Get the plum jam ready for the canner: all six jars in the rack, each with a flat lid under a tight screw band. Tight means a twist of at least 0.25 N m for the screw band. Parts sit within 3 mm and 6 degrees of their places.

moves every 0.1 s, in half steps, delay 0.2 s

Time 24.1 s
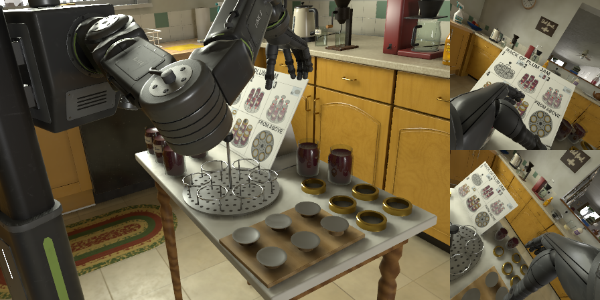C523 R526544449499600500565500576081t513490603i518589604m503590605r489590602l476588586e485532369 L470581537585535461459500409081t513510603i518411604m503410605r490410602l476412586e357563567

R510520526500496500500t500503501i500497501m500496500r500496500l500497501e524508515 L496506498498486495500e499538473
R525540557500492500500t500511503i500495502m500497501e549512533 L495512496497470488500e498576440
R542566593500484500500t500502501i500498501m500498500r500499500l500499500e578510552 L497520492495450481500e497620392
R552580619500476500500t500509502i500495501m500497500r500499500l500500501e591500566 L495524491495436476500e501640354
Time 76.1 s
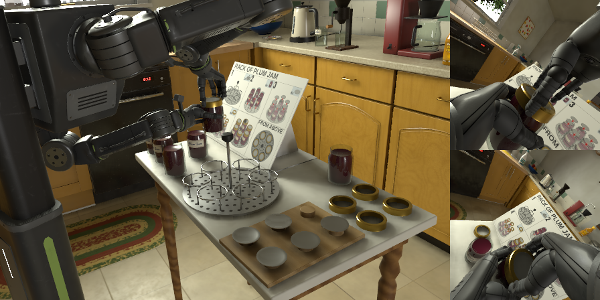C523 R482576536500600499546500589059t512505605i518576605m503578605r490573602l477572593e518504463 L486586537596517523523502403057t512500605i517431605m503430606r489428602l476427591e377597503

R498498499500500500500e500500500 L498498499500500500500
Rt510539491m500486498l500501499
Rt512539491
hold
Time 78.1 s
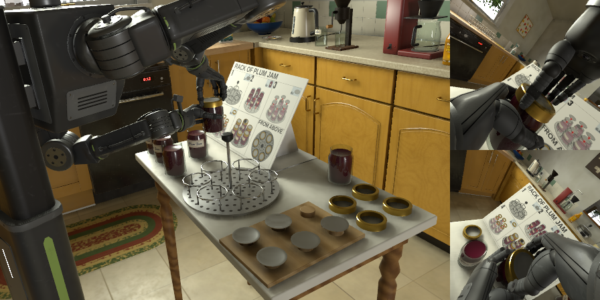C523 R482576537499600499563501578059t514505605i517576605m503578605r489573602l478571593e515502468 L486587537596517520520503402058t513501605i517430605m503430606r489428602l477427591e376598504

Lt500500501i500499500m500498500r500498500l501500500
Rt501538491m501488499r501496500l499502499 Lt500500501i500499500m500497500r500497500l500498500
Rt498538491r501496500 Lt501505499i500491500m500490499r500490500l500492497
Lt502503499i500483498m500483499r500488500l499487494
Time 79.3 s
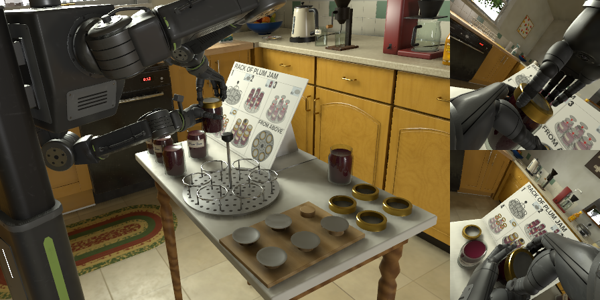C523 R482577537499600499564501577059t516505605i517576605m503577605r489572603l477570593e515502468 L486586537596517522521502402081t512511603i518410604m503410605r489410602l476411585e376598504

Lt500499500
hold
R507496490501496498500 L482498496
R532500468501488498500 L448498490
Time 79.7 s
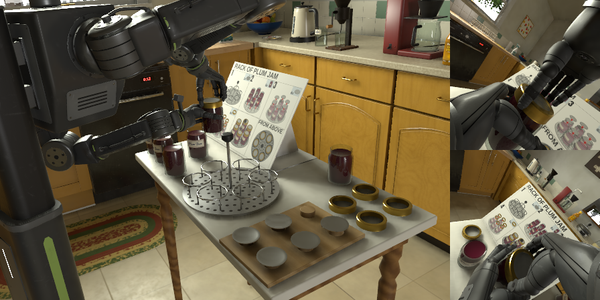C523 R482577537499600499564501577059t514505605i517576605m503577605r489573603l477571593e515502468 L486586537596517522522502402081t513510603i518410604m503410605r489410602l477412586e376598504

R560502439503476499500t498538491m502487499r502495499l500502499 L414500482
R587504407505460498500e547510335 L394498477
R603506381507446499500e544538277 L400498478
R605506365509432500500e522568237 L431496483
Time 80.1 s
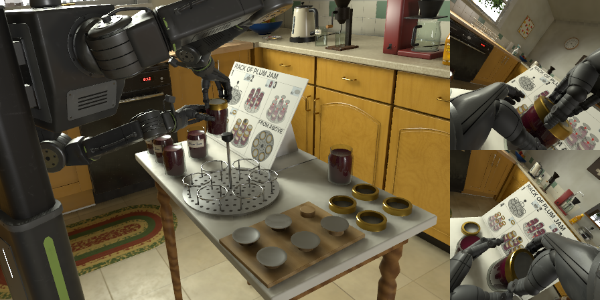C523 R488577532500600500558500582059t513505605i517576605m504578605r489573603l477570593e518503462 L478587536596517521521502402081t512511603i518410604m503410605r489410602l477413586e371598503

R600508358509426500500e491590234 L463498490
R587508357512424499500e457586250
R573506359512424499500e434572287
R550504356513424499500t503538491m500486498
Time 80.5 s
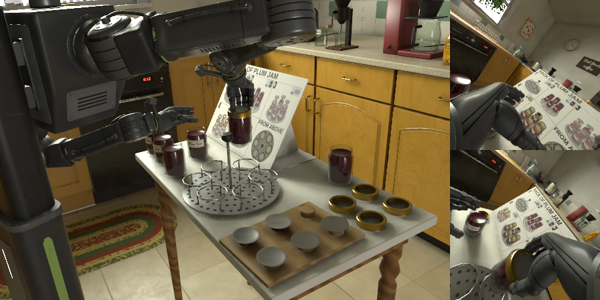C523 R504579512499600503526497596059t510505604i517576605m504578605r490574602l478570593e524511426 L468586533596517521521502402081t513511603i518410604m503410605r489410602l477413586e359598501

R529504351513422501500
R489506355514422504500
R451506369513424506500
R407510393510426507500
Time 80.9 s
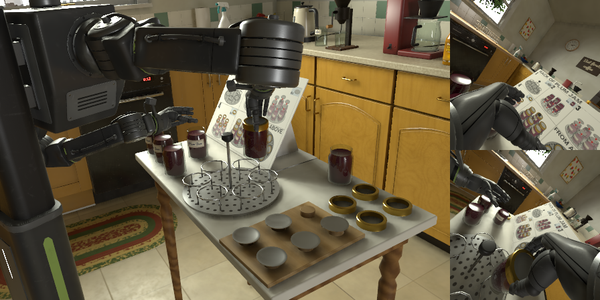C523 R512581492497600507491493599059t511505604i517576605m504578605r490574602l478570593e513521394 L468586533596517521521502402081t513511603i518410604m503410605r489410602l477413586e358597501

R374516418508430508500t504538491r501494500
R364524447503440508500
R371532470501450507500
R403542486499466506500
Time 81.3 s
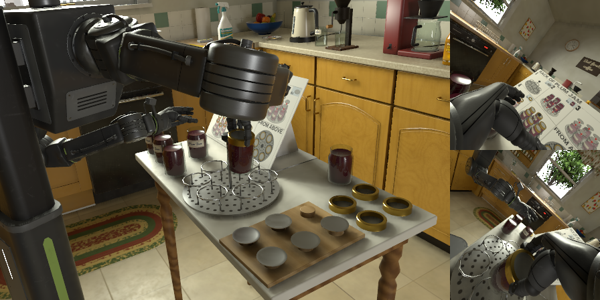C523 R500583473491599511450486586059t512505605i517576605m504577605r489574602l478570593e502527380 L468586533596517522521503402081t513511603i518410604m503410605r489410602l477413586e358597501

R441546494500480504500e525486522
R470538498
hold
hold
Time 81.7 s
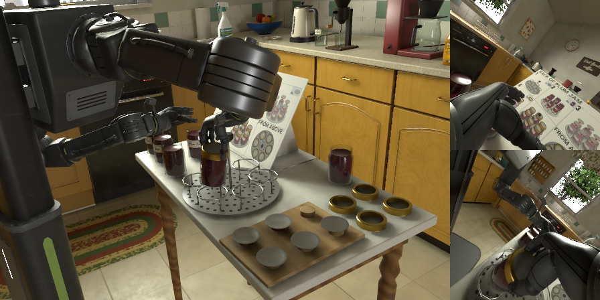C523 R486590470487599510436484576059t513505605i517576605m503577605r489573602l478571593e502526380 L468586533596517522521503402081t513511603i518410604m503410605r489410602l477413586e358597501

R494498499500498500500
hold
hold
hold
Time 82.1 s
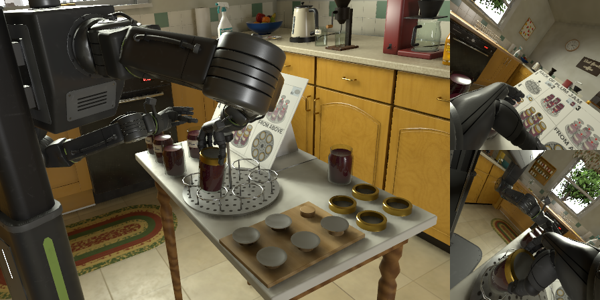C523 R485592470486599509436484575059t513505605i517576605m503577605r489573602l477571593e504525382 L468586533596517522521503402081t513511603i518410604m503410605r489410602l477413586e358597501

hold
R497496501 L496500500
R497494503
hold
L497500501
L497500501
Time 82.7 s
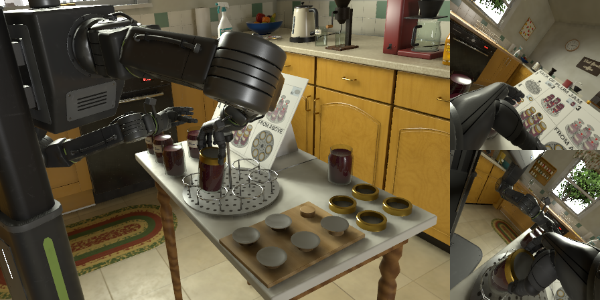C523 R485592470486599509435484575059t513505605i517576605m503577605r489573602l477572593e504525382 L468587533596517522521503402081t513511603i518410604m503410605r489410602l477413586e358597501

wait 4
R496498498
R497502497
R496506494501500498500
R499508493
R498510495
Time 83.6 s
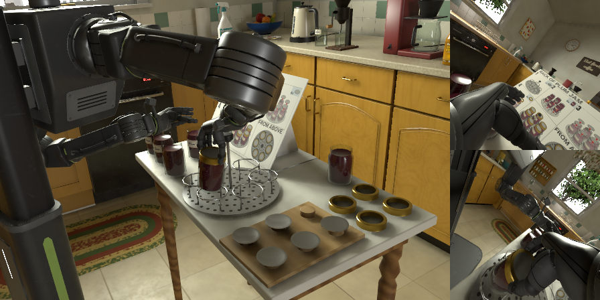C523 R484592470486599509435484574059t513505605i517576605m503577605r489573602l477572593e504525382 L468587534596517522521503402081t513511603i518410604m503410605r489410602l477413586e358597501

R499510497
R502506496
R505502493
R505500493499500497500
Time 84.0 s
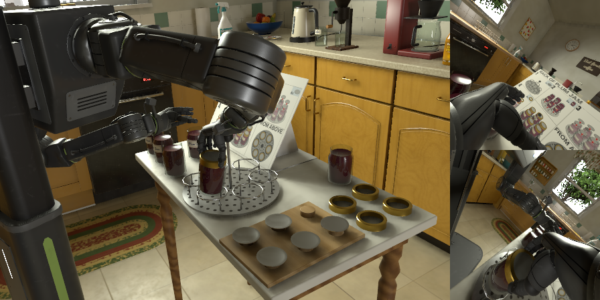C523 R485594469487599510435484574059t513505605i517576605m503577605r489573602l477572593e504525382 L468587534596517522521503402081t513511603i518410604m503410605r489410602l477413586e358597501

R499500497496500494500
R490500502493500490500
R486500507490500487500
R485502509490500487500
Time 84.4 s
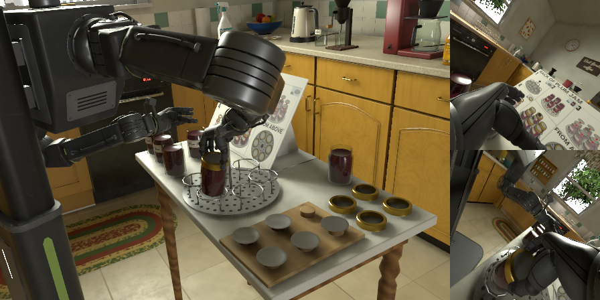C523 R486595468487599509435485575059t513505605i517576605m503577605r489573602l477572593e504525382 L468587534596517522521503402081t513511603i518410604m503410605r489410602l477413586e358597501

R485502509490500487500
R485504509492500488500
R485504509494500489500
R485504509493500490500
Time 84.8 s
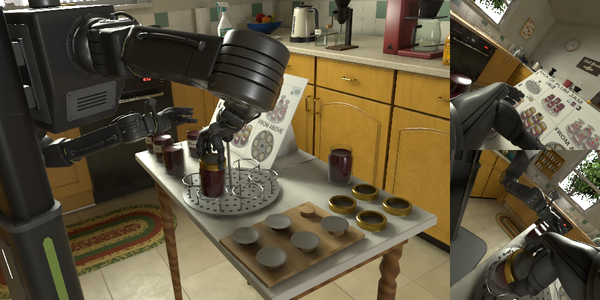C523 R484596469494600504434493575059t513505605i517576605m503577605r489573602l477572593e506525384 L468587534596517522522503402081t513511603i518410604m503410605r489410602l477413586e358597501

R485506509495500491500
R488508508
R491510505
R495510502
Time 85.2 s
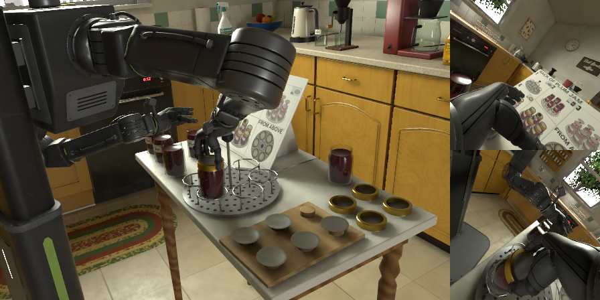C523 R483597471499600500434499575059t513505605i517576605m503577605r489573602l477572593e508525387 L468587534596517522521503402081t513511603i518410604m503410605r489410602l477413586e358597501

R496512500
R496512498
R496512498
R498512499
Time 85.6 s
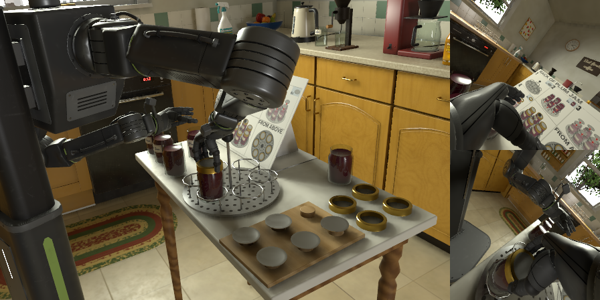C523 R482600471500600500434500575059t513505605i517576605m503577605r489573602l477572593e510525389 L468587534596517522521503402081t513511603i518410604m503410605r489410602l477413586e358597501

R498512499
R497512501
R496510500
R497508501
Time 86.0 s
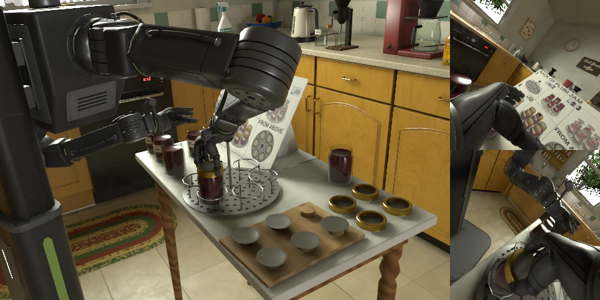C523 R482602471501600500434500575059t513505605i517576605m503577605r489573602l477572593e510526390 L468587534596517522521503402081t513511603i518410604m503410605r489410602l477413586e358597501

hold
hold
hold
Rt500538491
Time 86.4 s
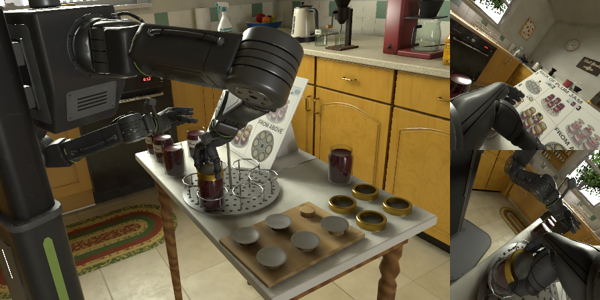C523 R482604471500600500434500575059t513505605i517576605m503577605r489573602l477572593e511526391 L468587534596517522521503402081t513511603i518410604m503410605r489410602l477413586e358597501

hold
R498498499
R498500499
hold
hold
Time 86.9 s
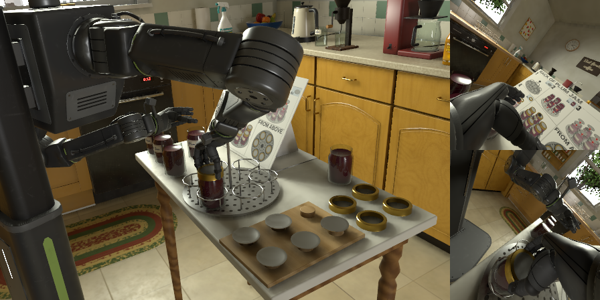C523 R482604471501600500434501575059t513505605i517576605m503577605r489573602l477572593e511526391 L468587534596517522521503402081t513511603i518410604m503410605r489410602l477413586e358597501

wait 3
R498498499t500522498i500488500m500493500r501497500l499502499 L501498507498512499500
Rt500502500i500499500m500499500r500499500l500501500 L504498515496522498500
Rt500499500i500501500m500501500r500501500 L507496523496530498500e478492569
R497494501t500499500i499502500m500502500r500502500l500502499 L507496523496530498500e480490574
R497472501t500499500i499502500m500502500r500503500l500503499 L504496517498524499500e486492557
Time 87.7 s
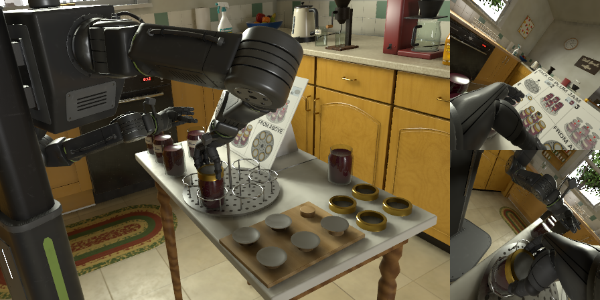C523 R482604471501600500434501575061t512504605i518576605m503578605r489574602l477571593e511526391 L468587534597517517517502402081t513511603i518410604m503410605r489410602l477413586e357597504

R498450499t500499500i500502500m500503500r500503500l500503499 Le492496534
R507442494500502500500t500492499i500507500m500507500r500507500l499509497
R519448487500506500500t500489499i500510499m500509500r500509500l499513495
R553456480499512502500t500492500i500507500r500508500
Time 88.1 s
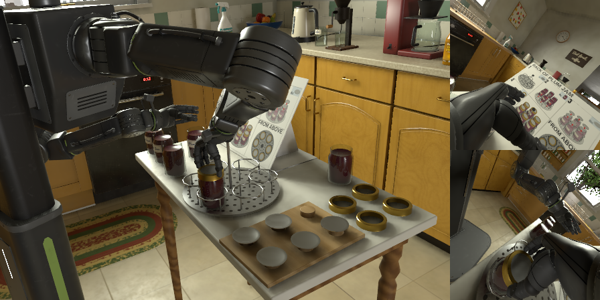C523 R482601471501600500434500575066t512501604i517579605m503580605r489576602l478572592e510525390 L470587537598517504504500400081t513510603i518410604m503410605r489410602l477413586e354596513

R588460473500520500500t500498500i500501500m500502500
R626464477500530500500i500498501m500498500
R651468486500538500500m500497500 L498498499
R667474504500546500500
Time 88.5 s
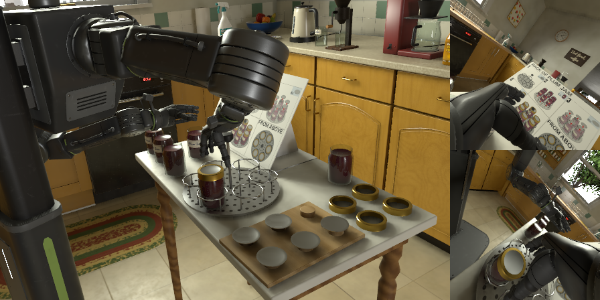C523 R489594469500600500438500579081t512491604i517587605m503589605r489586602l477585587e504525383 L469586537599517503503500400081t513510603i518410604m503410605r489410602l477413586e354596514

R673480519500550500500
R674486537500554500500
R674490552501558498500
R670494566499558497500
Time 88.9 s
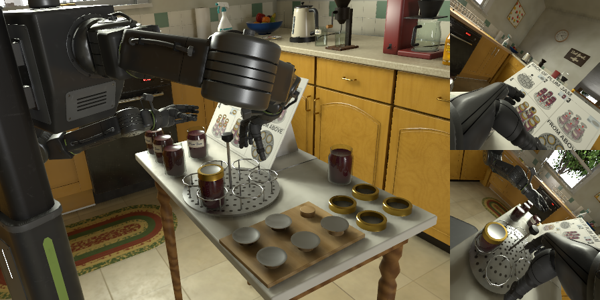C523 R513590468499600500457500590081t512493604i517586605m503586605r489586602l477585587e503524382 L469586537599517503503500400081t513510603i518410604m503410605r489410602l477413586e354596514

R666498575499558497500
R659502585499556497500e567492606
R654508592502552496500e566492619
R646512599502548496500e559496633
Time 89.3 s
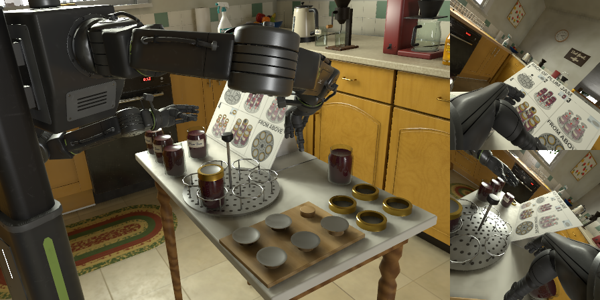C523 R539589477498600500485500599080t512493604i517586605m503586605r489586602l477585587e512523393 L470586537599517503503500400081t513510603i518410604m503410605r489410602l477413586e354596514

R635520596500540496500e552504641
R604526581500530496500
R568532558500520496500
R536526533
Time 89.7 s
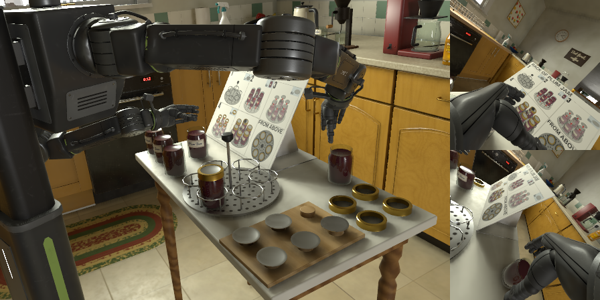C523 R562590491498600500511500599080t512493604i517586605m503586605r489586602l477585587e521523412 L470586537599517503503500400081t513510603i518410604m503410605r489410602l477413586e354596513

hold
hold
hold
hold
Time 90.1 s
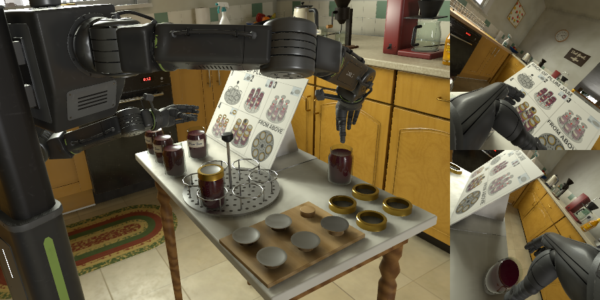C523 R571595499499600500519500598081t512493604i517586605m503586605r489586602l477585587e524525423 L470586537599517503503500400081t513510603i518410604m503410605r489410602l477413586e354596513

hold
R497498501
hold
R496508500
R495526502
R495544502
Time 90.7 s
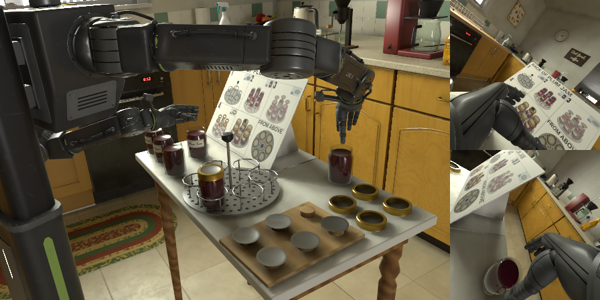C523 R572595499499600500520500598081t512493604i517586605m503586605r489586602l477585587e524525423 L470586537599517503503500400081t513510603i518410604m503410605r489410602l477413586e354596513

R495556502501500498500
R496554500
R496546500
R496532498
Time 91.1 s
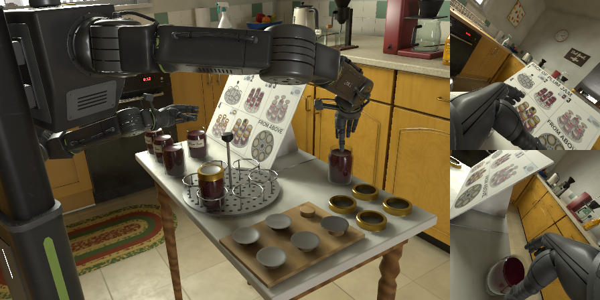C523 R571602499500600500520500598081t512493604i517586605m503586605r489586602l477585587e524528425 L470586537599517503503500400081t513510603i518410604m503410605r489410602l477413586e354596513

hold
hold
hold
hold
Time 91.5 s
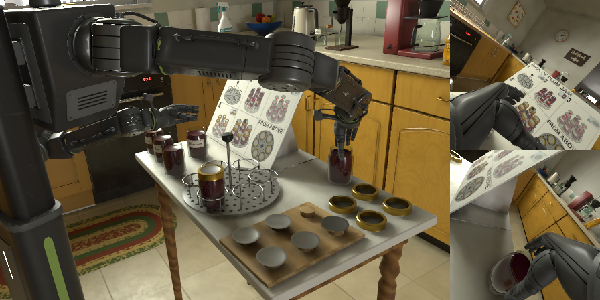C523 R571607499500600501520499598081t512493604i517586605m503586605r489586602l477585587e524531426 L470586537599517503503500400081t513510603i518410604m503410605r489410602l477413586e354596513

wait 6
Rt500507501i501497500m500495500r500496500l500496502
hold
Ri500496500m500495500r500496500
Rt500504500i500496500m500495500r500496500l500497501
Rt500503500i500496500m500495500r500496500l500497501
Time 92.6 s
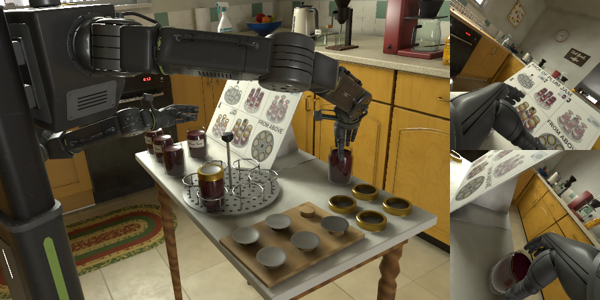C523 R571607499500600500520499598072t512498605i518583606m503582605r489583602l477582589e524531426 L470586537599517503503500400081t513510603i518410604m503410605r489410602l477413586e354596513

Rt500503500i500496500m500495500r500496500
Rt500503500i500496500m500495500r500496500l500495502
Rt500503500i500496500m500495500r500496500l500490502
Rt500503500i500496500m500495500r500496500
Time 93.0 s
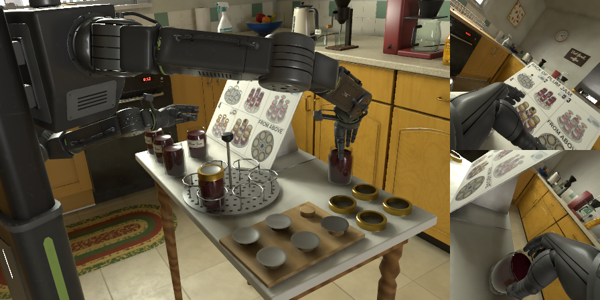C523 R571607499500600500520499598063t512502605i518578606m503576605r489579602l477579590e524531426 L470586537599517503503500400081t513510603i518410604m503410605r489410602l477413586e354596513

Rt500503500i500496500m500500499r500496500
Rt500503500i500496500m500501500r500495500l500496500
Rt500498500i500496500r500495500l500496500
Rt500504500i500498500m500498500r500496500l500502500
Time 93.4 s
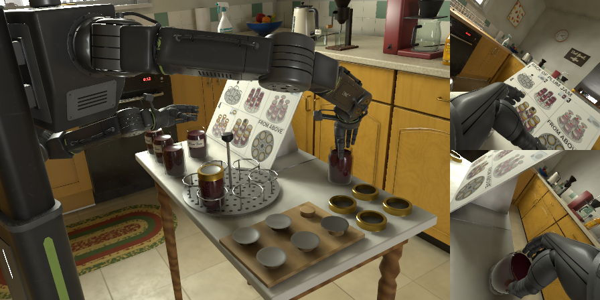C523 R571607499500600500520499598056t513505605i518573606m503574605r489573602l477569592e524531426 L470586537599517503503500400081t513510603i518410604m503410605r489410602l477413586e354596513

Rt501518499i500492500m500494500
Rt502531495i499485499m500491499
Rt502533493i499483498m500490498
Rt502533492i499480497m500488498r500498500l500499500
Rm501487498r501495499l500497500
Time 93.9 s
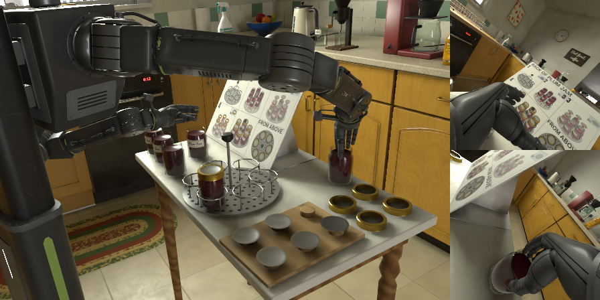C523 R571607499500600500520500598052t513508605i518572606m503573605r489569602l477570592e524531426 L470586537599517503503500400081t513510603i518410604m503410605r489410602l477413586e354596513

Rt501532492
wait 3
R497480501
R496464500
R491452500
R482448501e501466483 L496498500
